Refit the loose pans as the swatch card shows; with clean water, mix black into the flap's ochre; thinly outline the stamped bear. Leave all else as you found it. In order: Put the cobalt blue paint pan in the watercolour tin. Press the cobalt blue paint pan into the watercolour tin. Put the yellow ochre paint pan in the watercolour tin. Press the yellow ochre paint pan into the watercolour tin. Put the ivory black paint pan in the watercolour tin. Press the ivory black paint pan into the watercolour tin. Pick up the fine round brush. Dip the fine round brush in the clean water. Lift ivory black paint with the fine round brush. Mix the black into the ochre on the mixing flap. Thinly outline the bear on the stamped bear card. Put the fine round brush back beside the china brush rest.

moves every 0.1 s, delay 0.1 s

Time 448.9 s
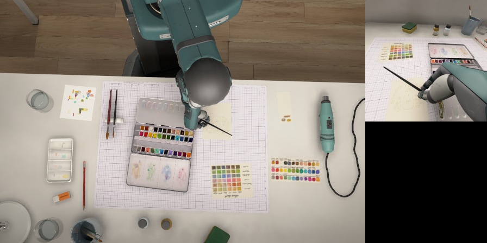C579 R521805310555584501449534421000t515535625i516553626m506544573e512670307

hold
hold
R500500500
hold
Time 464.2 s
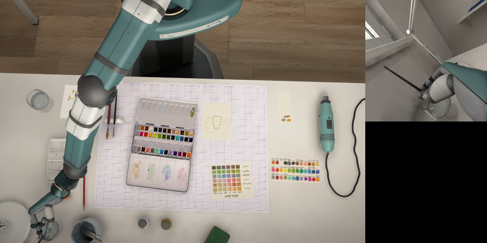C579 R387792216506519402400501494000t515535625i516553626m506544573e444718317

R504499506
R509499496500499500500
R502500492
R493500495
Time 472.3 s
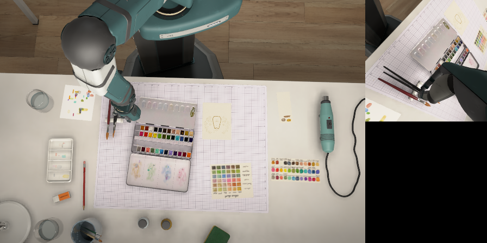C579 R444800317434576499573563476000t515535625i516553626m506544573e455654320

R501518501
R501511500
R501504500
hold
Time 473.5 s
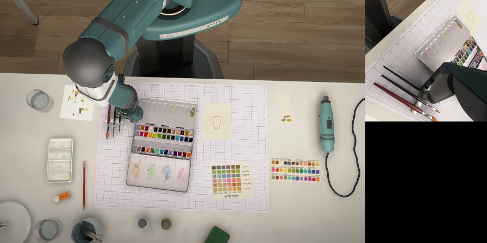C579 R444812319435576498575564482000t515535625i516553626m506544573e453665315

R500501500500500500500
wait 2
R500499500t501503499
Rt500501500i500501500
R500499500t500499500
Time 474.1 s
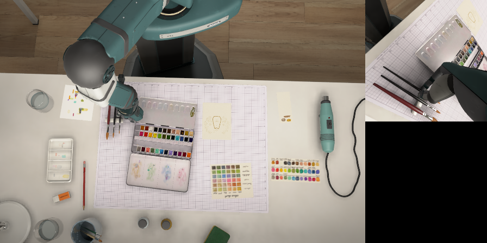C579 R444813319435576498575564482000t515535625i516553626m506544573e453666315

R500499500t500497500i500504501
Rt500495500i499507501
Rt500494499i497517501m500500501
Rt500498499i498510499
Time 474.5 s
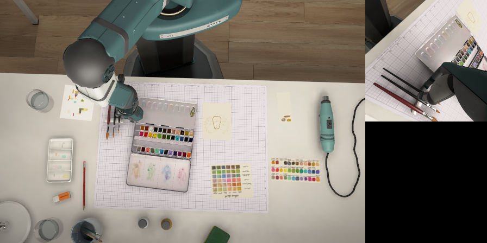C579 R444812319435576498575564482001t515532625i517553626m506544573e453666315

Rt500502500
Ri499505499m500500501
R501499500i499505500
R504495500500499500500
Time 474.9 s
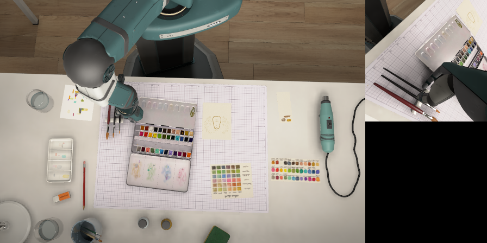C579 R444812319435576498575564482006t515531625i516560624m506544574e453666315

R507489500500498500500
R507481500500498500500i500499501
R504473500t500493500i500506501
R501463500t500481499i500517500
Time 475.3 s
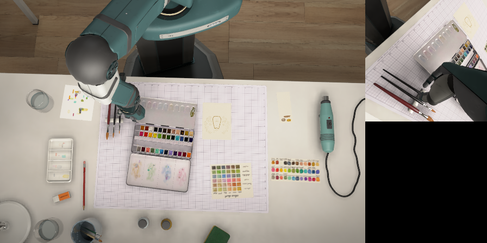C579 R447807319435576496575564484007t515531625i515564625m506544574e456661316

R500454500t501470500i500528500
R500451501t501466499i500534499
R499454501t500474498i500525498
R499464500t500485497
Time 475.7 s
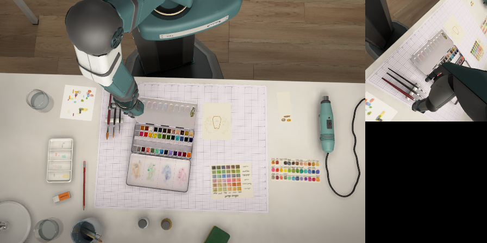C579 R447789319435576496575564484051t515502626i515593626m506544574e461642326

R499475500
R499487500
Rt500499500
hold
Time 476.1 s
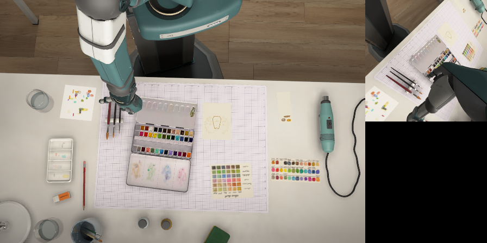C579 R447777319435576496575564484071t515488623i515605624m506544574e466632335

hold
hold
hold
hold
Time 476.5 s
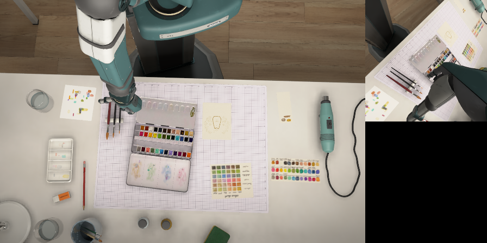C579 R447777319435576496575564484072t515487623i515605624m506544574e466632335

hold
hold
hold
hold
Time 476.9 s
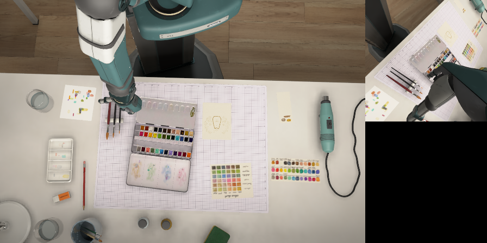C579 R447777319435576496575564484072t515487623i515605624m506544574e466632335

hold
hold
hold
hold
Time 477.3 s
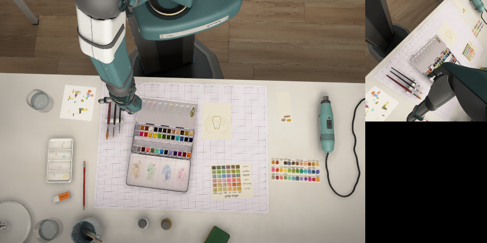C579 R447777319435576496575564484072t515487623i515605624m506544574e466632335

done
